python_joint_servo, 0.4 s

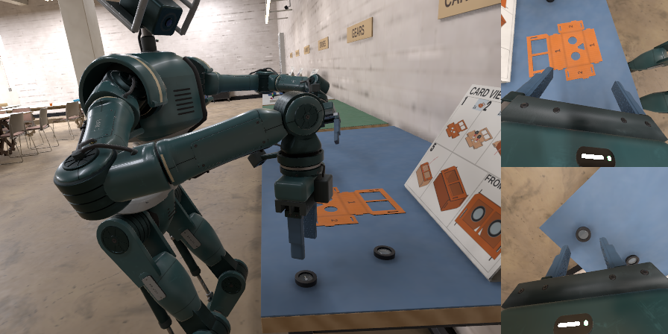R joints 42 64 -34 98 -107 103 -141, 438 -406 78, 0 1 -100, 29 96 1, 56. L joints 83 46 -89 99 -61 56 -65, 464 69 129, -5 -70 -71, -96 22 -15, 110. Torso joints 394. Base. Camera 460 -893 357, -19 94 -29, 98 17 -9
right.servo_j([0.739, 1.120, -0.595, 1.717, -1.866, 1.800, -2.457])
right.gripper.move(0.056)
left.servo_j([1.457, 0.810, -1.547, 1.724, -1.061, 0.984, -1.141])
left.gripper.move(0.110)
torso.move(0.394)
base.move(0.000, 0.000, 0.000)

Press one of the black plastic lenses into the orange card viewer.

right.servo_j([0.724, 1.118, -0.604, 1.712, -1.881, 1.771, -2.462])
left.servo_j([1.430, 0.825, -1.542, 1.729, -1.049, 0.949, -1.135])
